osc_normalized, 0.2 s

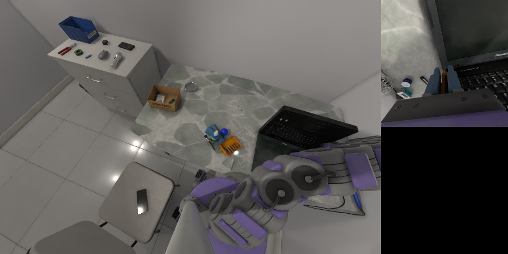R 601 -346 58, 21 4 -98, -17 99 0, 19. Base. Camera 25 173 796, 38 24 -89, 54 -84 0

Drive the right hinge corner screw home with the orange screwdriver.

[0.007, -0.017, -0.001, -0.100, -0.022, 0.462, 1.00, 0.000, 0.000, 0.000]
